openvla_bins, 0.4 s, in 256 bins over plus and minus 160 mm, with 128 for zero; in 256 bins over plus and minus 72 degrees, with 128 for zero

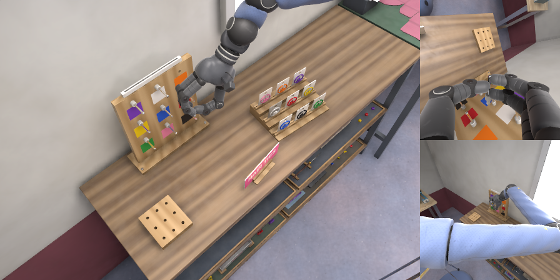R -50 -79 1009, -49 72 49, -80 -15 -58, 0, tips 0 -11 159, 15 9 160, -15 9 160. Base. Camera 1069, -5 -55 -83

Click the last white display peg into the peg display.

134 77 141 153 123 99 0 128 128 128 128 128 128 128 128 128 128 128 128
